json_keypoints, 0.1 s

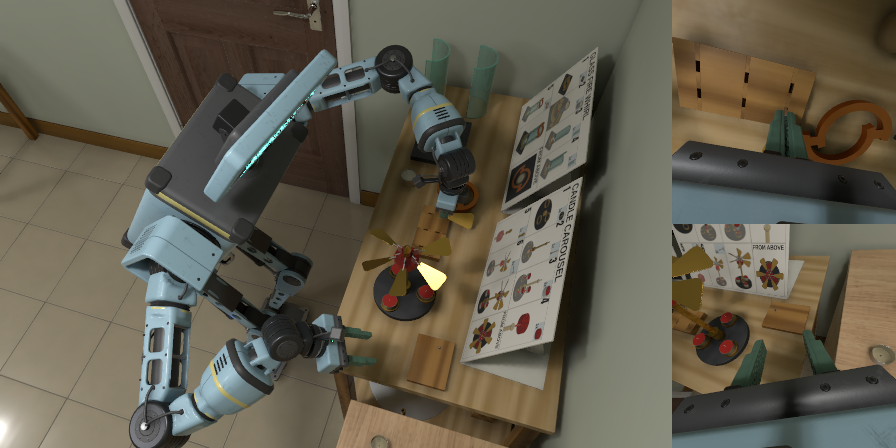R 524 -249 154, 70 40 -60, 50 -87 0, 49. L 568 229 39, -5 0 -100, -7 100 0, 2. Base. Camera 706 -661 1311, -26 49 -83, 92 37 -7
{"right": {"points": [439.9, -296.7, 225.8, 506.6, -219.2, 154.0, 540.8, -279.3, 154.4]}, "left": {"points": [574.0, 229.2, 158.5, 567.0, 239.9, 38.7, 568.4, 218.0, 38.7]}, "base": [0.0, 0.0, 0.000]}

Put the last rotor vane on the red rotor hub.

{"left": {"points": [565.2, 228.7, 162.1, 564.9, 239.2, 42.2, 566.3, 219.3, 42.1]}}
